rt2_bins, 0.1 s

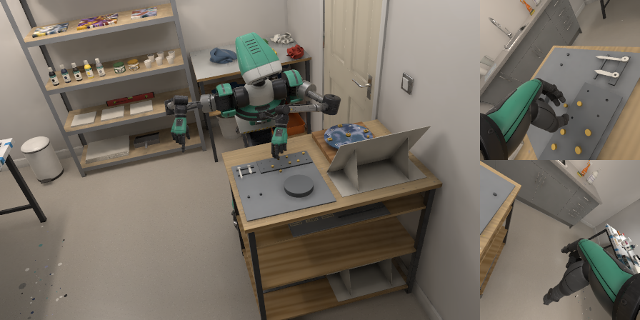R 400 -475 177, -1 0 -100, 94 -35 0, 70, tips 15 -12 123, 16 102 125, 6 44 74, -10 40 66, -22 39 60. L 540 -34 92, -1 1 -100, -87 49 1, 25, tips 15 -27 124, 24 -67 126, 6 -67 126, -10 -40 66, -21 -39 60. Base. Camera 2097 -416 1246, -80 10 -59, 21 97 -12

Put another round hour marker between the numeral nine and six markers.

0 128 128 128 128 128 128 70 128 128 128 128 128 128 128 128 128 128 128 128 128 128 128 128 121 119 129 128 128 189 128 128 128 128 128 128 128 128 128 128 128 128 128 128 128 128 128 128
